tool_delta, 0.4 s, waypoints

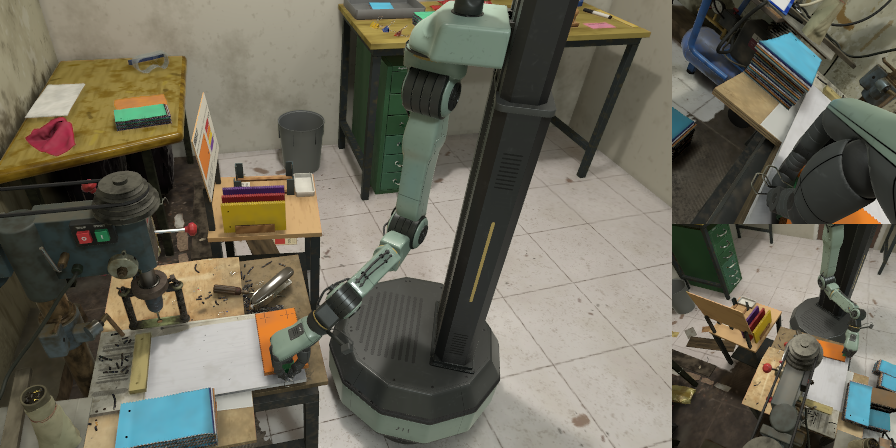R -91 1088 763, -11 99 -1, -96 -10 -27, 0, tips 21 47 147, 22 64 149, 8 54 77, -13 51 68. Base. Camera 1561, 2 62 79, 100 -3 0

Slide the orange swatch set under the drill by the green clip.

R489575508500500502501t500503499i500497499m500500501r499500500 B500500500
